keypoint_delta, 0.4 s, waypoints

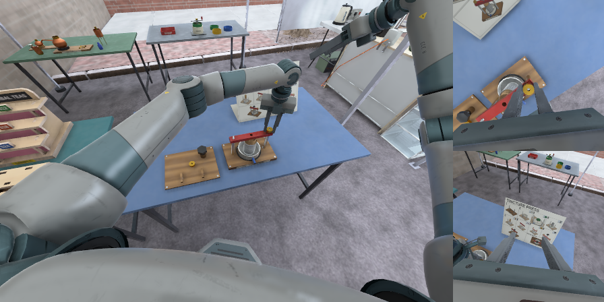R 367 238 660, -35 71 61, 87 0 50, 71. L 202 504 513, 0 100 0, 97 0 -25, 28. Base. Camera 663, 0 80 61, 100 0 0

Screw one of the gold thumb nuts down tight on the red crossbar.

R500500500 L499500498467501475535500529 B500500500
